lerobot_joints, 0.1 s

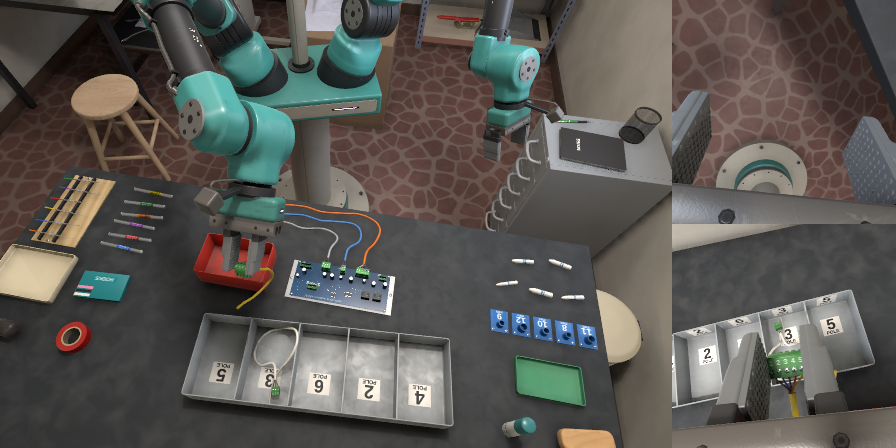R joints -13 45 62 116 -43 60, 841 -136 326, 74 -26 -62, -32 -95 1, 24. L joints 25 16 133 -99 12 -83, 509 463 139, 39 11 -92, 49 -87 11, 94. Camera 1119 -29 851, -53 6 -85, 13 99 -1
{"right_j1.pos": -13.4, "right_j2.pos": 44.8, "right_j3.pos": 61.5, "right_j4.pos": 116.2, "right_j5.pos": -43.1, "right_j6.pos": 59.8, "right_grip.pos": 25, "left_j1.pos": 25.3, "left_j2.pos": 16.2, "left_j3.pos": 133.1, "left_j4.pos": -99.2, "left_j5.pos": 12.2, "left_j6.pos": -83.0, "left_grip.pos": 100}

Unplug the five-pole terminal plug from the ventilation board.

{"right_j1.pos": -11.1, "right_j2.pos": 48.0, "right_j3.pos": 52.3, "right_j4.pos": 119.2, "right_j5.pos": -42.2, "right_j6.pos": 53.1, "right_grip.pos": 0, "left_j1.pos": 25.3, "left_j2.pos": 16.3, "left_j3.pos": 133.0, "left_j4.pos": -99.1, "left_j5.pos": 12.2, "left_j6.pos": -83.1, "left_grip.pos": 100}
